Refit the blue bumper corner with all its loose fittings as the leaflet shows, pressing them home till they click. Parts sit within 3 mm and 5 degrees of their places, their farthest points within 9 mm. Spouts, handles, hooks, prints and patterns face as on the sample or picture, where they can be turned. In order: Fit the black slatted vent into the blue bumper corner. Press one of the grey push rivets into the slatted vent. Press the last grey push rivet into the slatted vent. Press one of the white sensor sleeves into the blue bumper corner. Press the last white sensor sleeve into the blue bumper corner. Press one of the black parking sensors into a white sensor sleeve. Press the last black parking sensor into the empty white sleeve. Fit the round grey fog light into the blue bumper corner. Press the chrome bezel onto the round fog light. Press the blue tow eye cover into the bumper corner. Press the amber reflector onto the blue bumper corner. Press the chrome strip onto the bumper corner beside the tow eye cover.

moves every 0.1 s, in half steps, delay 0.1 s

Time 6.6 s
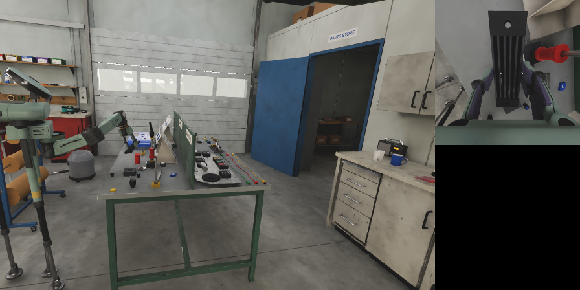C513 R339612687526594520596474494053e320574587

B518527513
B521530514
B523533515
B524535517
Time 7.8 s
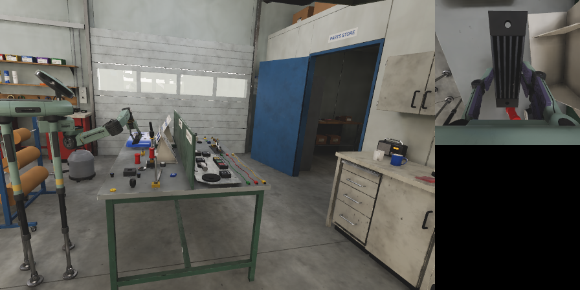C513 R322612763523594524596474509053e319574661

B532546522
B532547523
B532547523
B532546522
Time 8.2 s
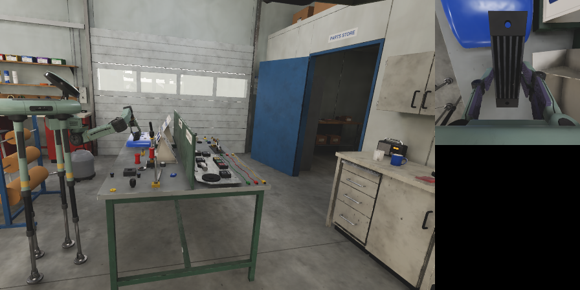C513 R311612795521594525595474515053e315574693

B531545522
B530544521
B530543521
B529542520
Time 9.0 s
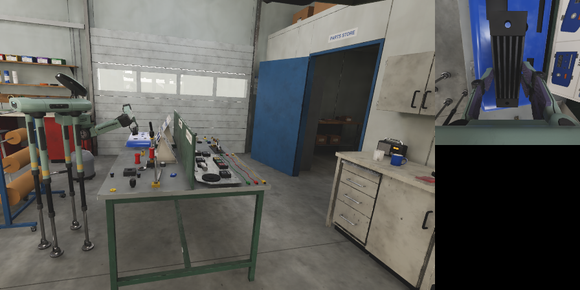C513 R286612853518594527593474526053e301574752

B521529514
B519527513
B516524512
B514521510
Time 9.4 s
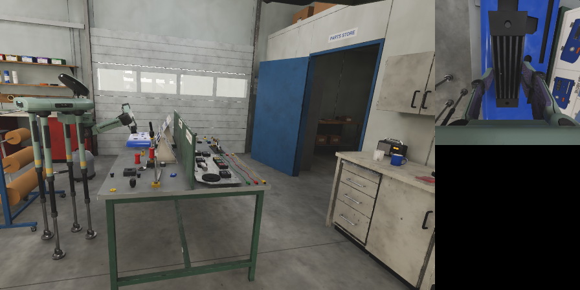C513 R275612872517594528592474530053e295574772

B513518509
B510514507
B508510505
B505507503
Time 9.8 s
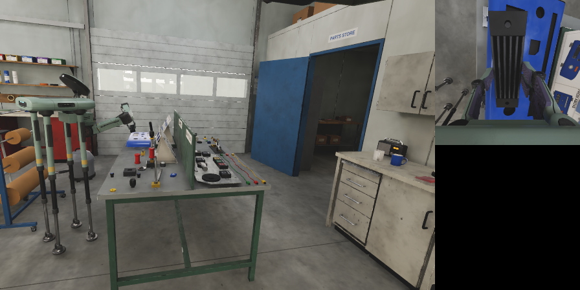C513 R268613884516594529591474533053e291574784

B503504502
hold
hold
hold
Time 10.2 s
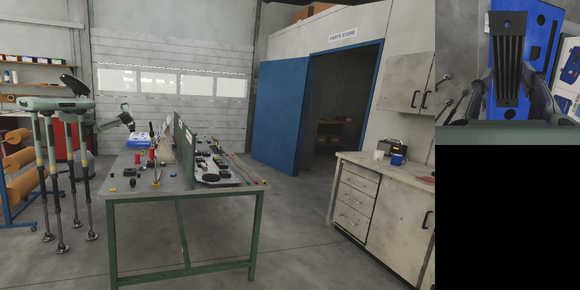C513 R266612887516594529591474534053e290574788

R507508521496504505500
R515516544490508508500
R521526555478510514500
R522530552470512519500
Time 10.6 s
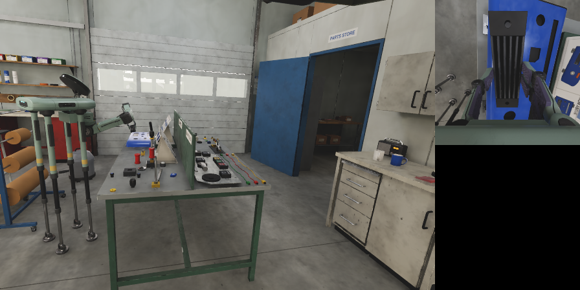C513 R268614891514596525592478532053e289575793

R521536546468512520500
R516540537472510516500
R511540524484508509500
R504536511
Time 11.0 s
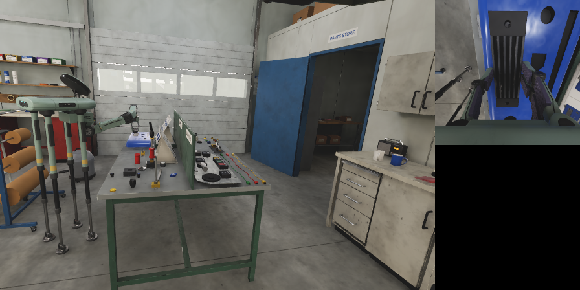C513 R272622901501600502596499527053e285578812

R502522503
R502508499
hold
hold
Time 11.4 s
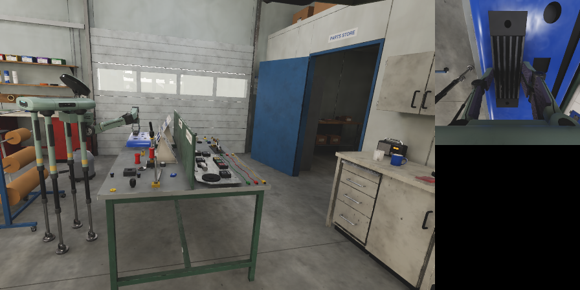C513 R273627902500600500597500525053e285581814

R498500501
R497502502
R497510499
R499516498
R500516500
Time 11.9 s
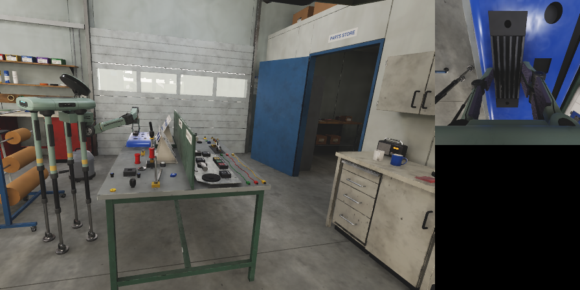C513 R272628902500600500597500525053e285581814

R500510500
R500508500
R500510500
R500512500
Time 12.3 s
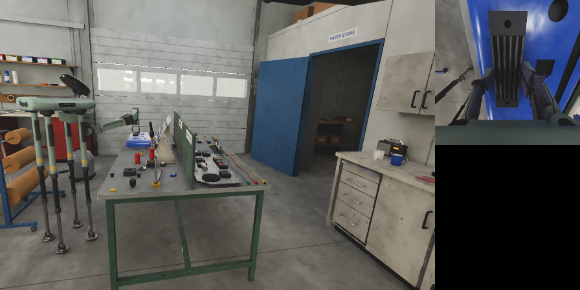C513 R272631902500600500597500525053e286582813

R500514500498500501500
R500510500
hold
hold
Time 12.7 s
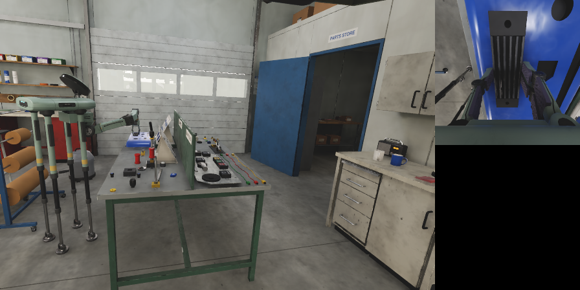C513 R272632902500600500597500525053e286583814

R500500500500500500500
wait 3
R500502500500500500513
R500504500
R498506501
hold
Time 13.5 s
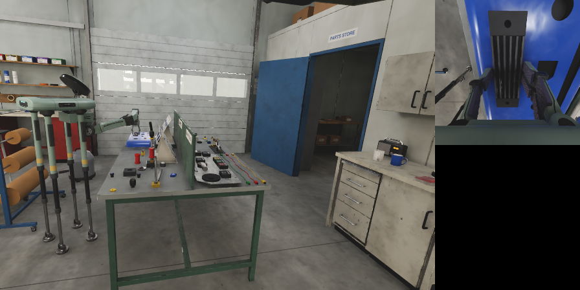C513 R272633902500600500597500525062e286583814

hold
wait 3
R502498499
R503486494
R509472479502500499500
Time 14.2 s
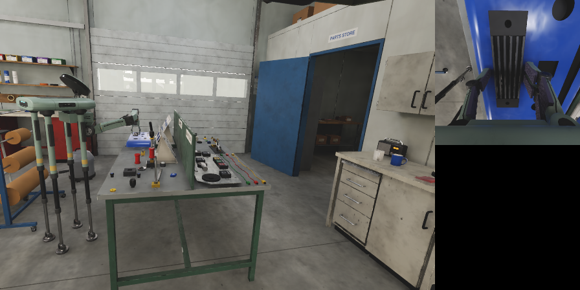C513 R272632902500600500597500525066e286583814

R520464454509500495500
R533464431518500488500
R543464412529498479500
R547462400531498474500
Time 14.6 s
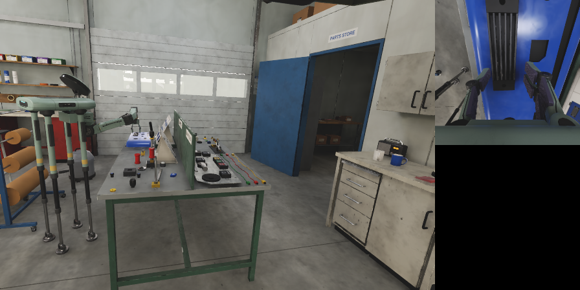C513 R277625891507599510596491525066e289580802

R549466395523498476500
R551470391511500482500
R553476390500500488500
R554480392492500493500
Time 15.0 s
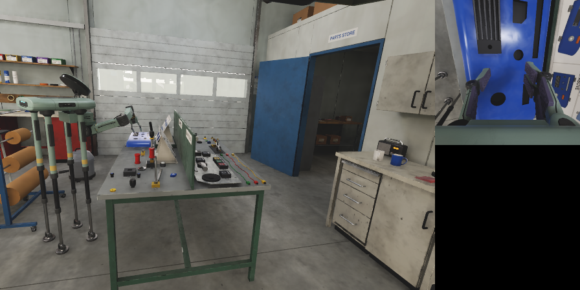C513 R288618869522594524593472523066e290577769

R556486391488498495500e482512410
R557488388489500497500e476516412
R556492391489500497500e472516413
R555496389488500495500e468514417
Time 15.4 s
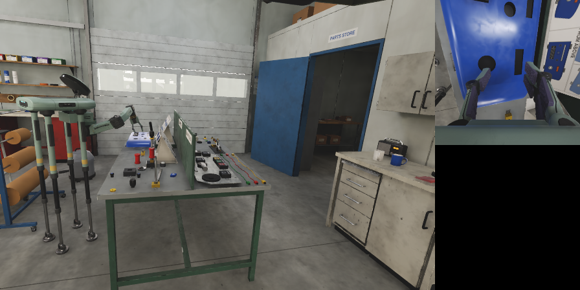C513 R300615845526595519592469525066e286579749

R556498391488500495500
R556500386488500495500
R556502386489500497500
R554504387489500497500
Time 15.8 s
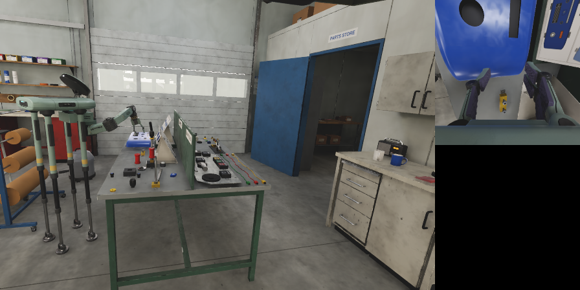C513 R311615822530595512591468528066e278583731

R553506390489500497500
R551510389489500497500
R551512387488500500500
R549516386488500511500e457488464
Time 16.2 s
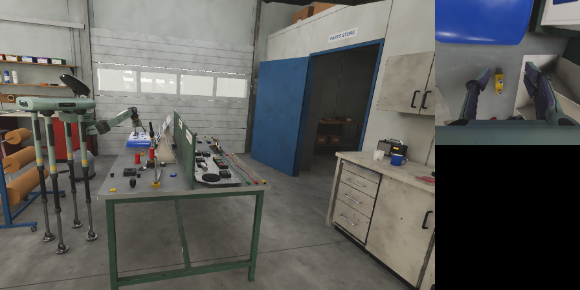C513 R322616798531595505590469531066e269587718

R546522390489498529500e475480484
R542530394493498541500e488472500
R537542406496500539500e500486504
R528548423499500528500e505508502
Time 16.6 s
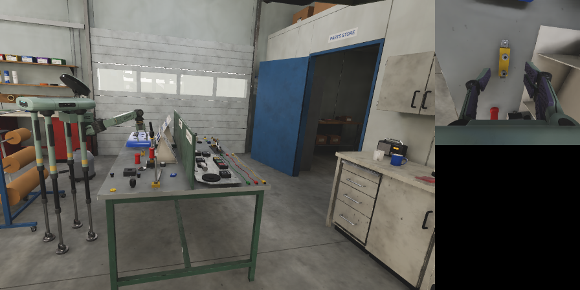C513 R332622774509600500594491533066e263585714

R516550455501500513500
R510544476498500505500
R503522494
hold
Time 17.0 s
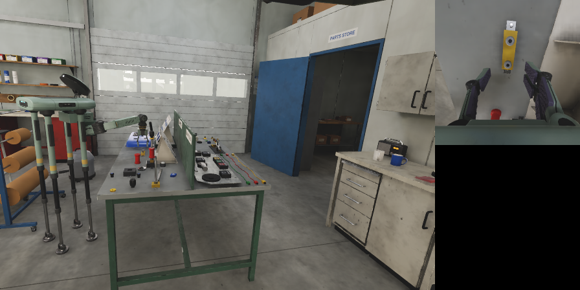C513 R335631765499600500594501533066e264588713

hold
hold
R500516500502500499469
R500532500
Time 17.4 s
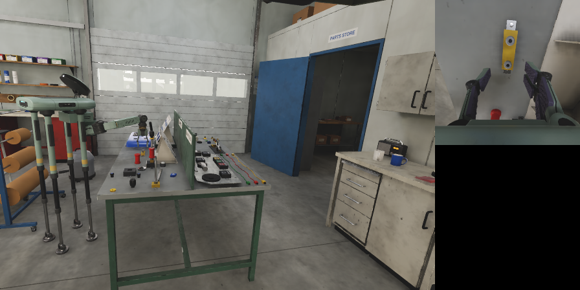C513 R335631765500600500594500533066e264588713

R502542499
R503544501
R500536500
R498526501
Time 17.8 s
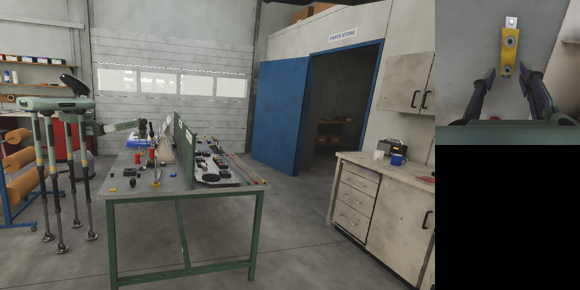C513 R335640765500600500594500533044e263592712

R500512500
R500504500
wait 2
R500500500500500500475
hold
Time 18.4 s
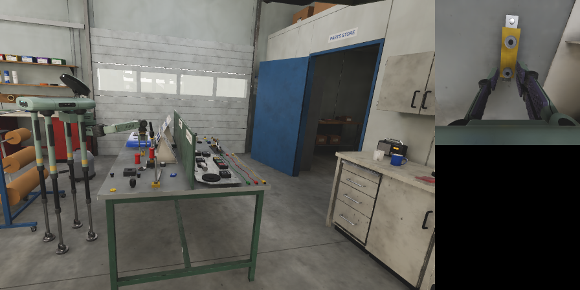C513 R335642765500600500594500533035e263594711

hold
hold
hold
hold
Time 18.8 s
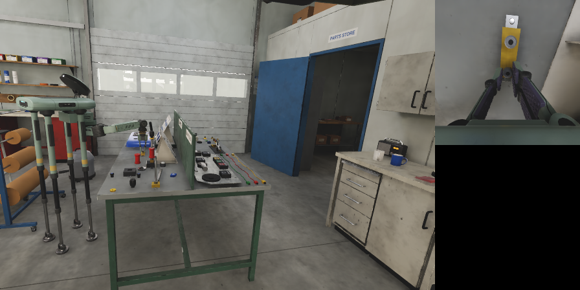C513 R335642765500600500594500533019e263594711

hold
hold
hold
hold
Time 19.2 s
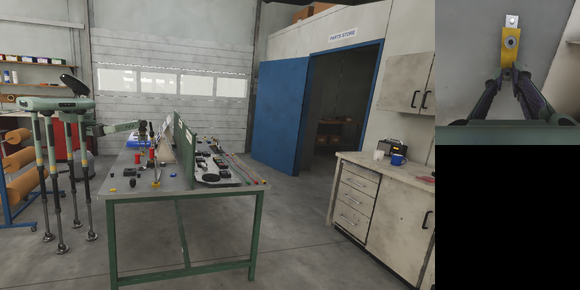C513 R335642765500600500594500533018e263594711

R500490500
R500474500
R498462508
R489460522499498498500
